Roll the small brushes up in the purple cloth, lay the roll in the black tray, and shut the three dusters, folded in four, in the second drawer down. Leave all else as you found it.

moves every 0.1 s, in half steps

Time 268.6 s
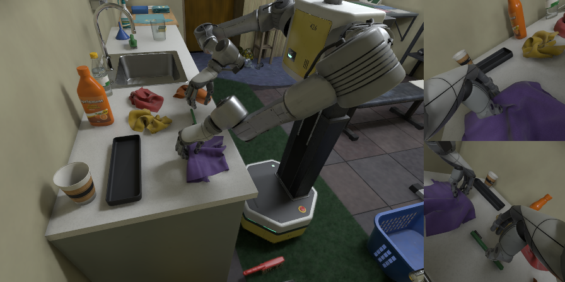C542 R488623447491599494416489446044t514521634i525581635m506581635r488581632e492586550 L480637389488598513598509518018t514474635i525439636m506439635r488439632e560537337

L500508502494500497500t502480495
L498518502489498492500t502480495e477496516
L497522504486498489500t502480495e467498524
L497524504484498489500t502480495e464496528
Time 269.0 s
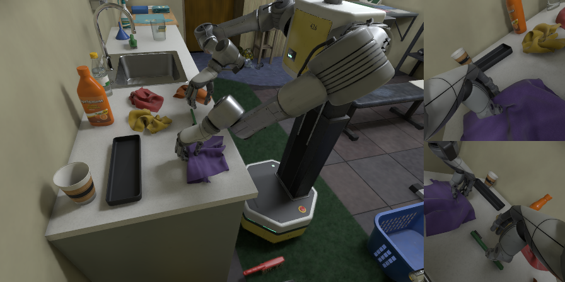C542 R487623447491599494416489446044t514521634i525581635m506581635r488581632e492585550 L479640389493599507598505519018t514474635i525439636m506439635r488439632e556537340

L499516504t502480496
L502508502494500497500t502480496
Lt502480496
Lt502480495
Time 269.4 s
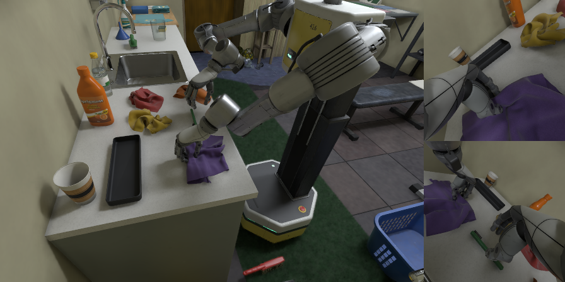C542 R487623447491599494416489446044t514521634i525581635m506581635r488581632e492586550 L479642389496600502598503518018t514474636i525439636m506439635r488439632e553537343

Lt502480495
Lt502480495
Lt502485496i499505498m500499499r500499499
Lt500496498i500491500m500491500r501493500
L502500500t499504499i500485500m500486501r500481500
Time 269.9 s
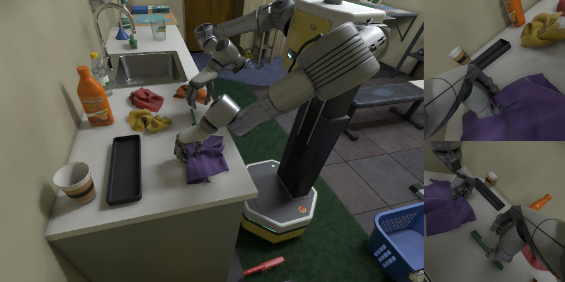C542 R487623447491599494416489446044t514521634i525581635m506581635r488581632e492586550 L479642389496600502598503519020t515472635i525436637m507436635r488436632e553537343

Lt499508499i501483499m500485500r500483499
Li499487499m500488500r500487499
Li499494499m500494500r500496499
Lt500501500
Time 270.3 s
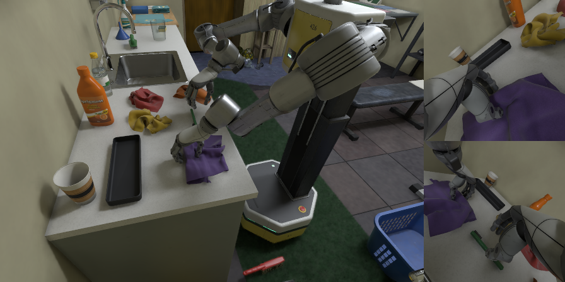C542 R487623447491599494416489446044t514521634i525581635m506581635r488581632e492586550 L479642389496600502598503519044t514479634i525419635m507420635r489418631e553537342

hold
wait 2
L504490501
L504478501e512490492
L508466500502500500500e521486488
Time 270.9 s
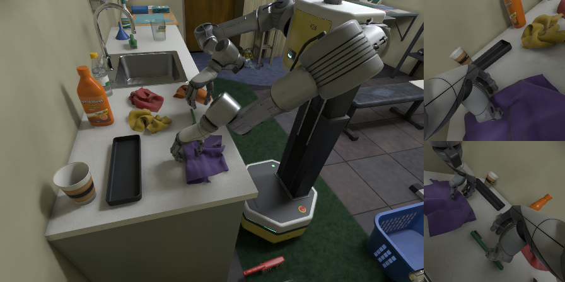C542 R487623447491599494416489446044t514521634i525581635m506581635r488581632e492586550 L479639389496600502598503519044t514480634i525419635m507419636r488419631e554536342

L513460498e525478486
L520462494e527472487
L529470489e529474485
L538480483e536488481
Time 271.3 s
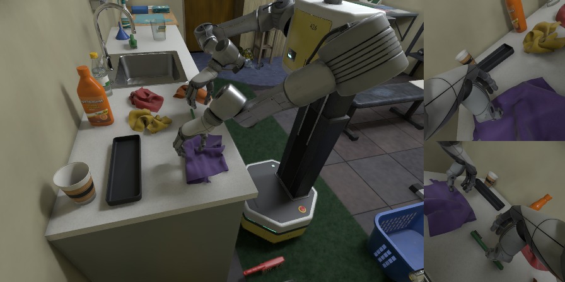C542 R487623447491599494416489446044t514521634i525581635m506581635r488581632e492586550 L483632387496600503598503519044t514480634i525419635m507419636r488419631e561532338

L543486480498500500500e546500472
L547492477e548502473
L547494477498502500500e545494478
L547494477e547488478
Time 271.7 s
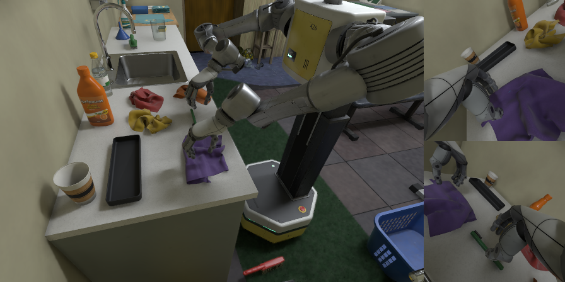C542 R488623447491599494416489446044t514521634i525581635m506581635r488581632e492586550 L492629382496600502598504518044t514480634i525419635m507419636r488419631e571532332

L547494478e544488484
L540494481e537488489
L529496487e528492491
L515498495
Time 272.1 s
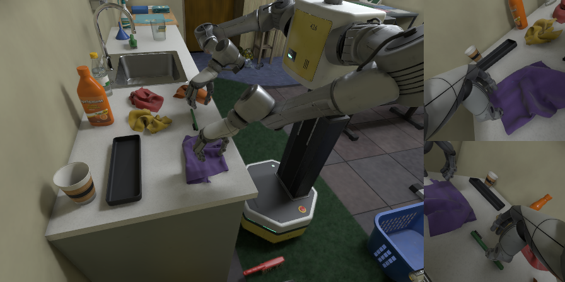C542 R488623447491599494416489446044t514521634i525581635m506581635r488581632e492586550 L500628378496600502598504518044t514480634i525419635m507419636r488419631e579531329

hold
hold
hold
R507504493 L504504503500502500500
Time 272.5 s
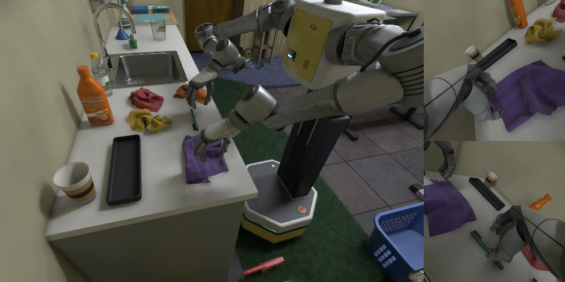C542 R487623447491599494416489446044t514521634i525581635m506581635r488581632e492586550 L500628378496600502598503518044t514480634i525419635m507419636r488419631e580530329

R514508480500502498500e493498472 L508508502500504500500
R521512467501504496500 L511512498500506500500
R524516458499506496500 L513514496500506498500
R528518452499506496500 L513516496502506498500
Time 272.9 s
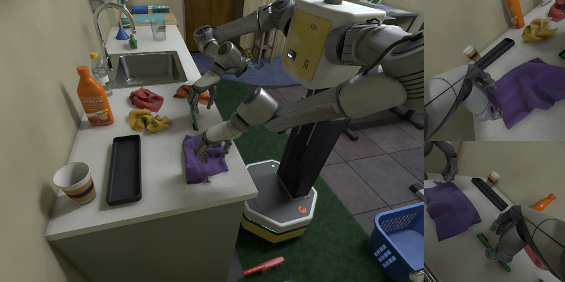C542 R491625440493600494415491449044t514521634i525581635m506581635r488581632e492588542 L502630377497600502599503514044t514480634i525419635m507419636r488419631e581532328

R528518452499506494500 L512514500502508498500
R529516455499504494500 L514514501502508500500
R529518457499504494500e503508443 L514514501502506500500
R527520456501506496500 L514516501502506498500
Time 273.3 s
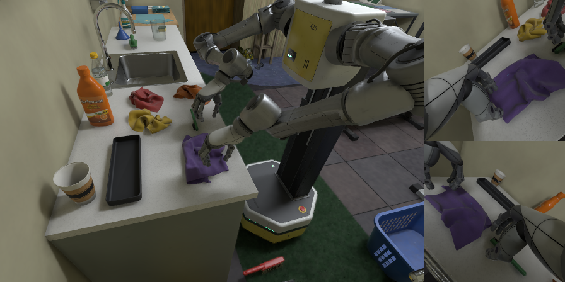C542 R497629430498600495413495452044t514521634i525581635m506581635r488581632e493592530 L505633377497600504600502509044t514480634i525419635m507419636r488419631e584534326

R527520456499506496500 L512518500500508498500
R524526462499504496500 L510522500500506500500
R521534467 L510524500502504500500
R517542475 L508528502
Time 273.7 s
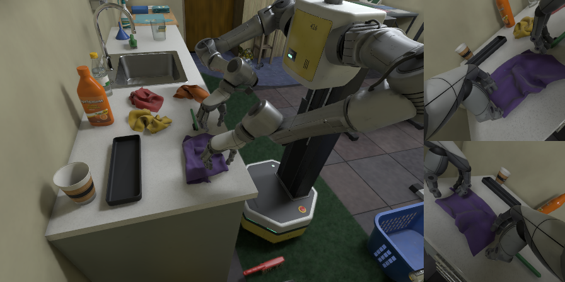C542 R502634421500600495411498454044t514521634i525581635m506581635r488581632e495596520 L507637376498600505600502505044t514480634i525419635m507419636r488419631e585536326

R514546478 L507530503
R511540484e509512483 L505528505
R508532491 L504520503
R505516497 L504512503
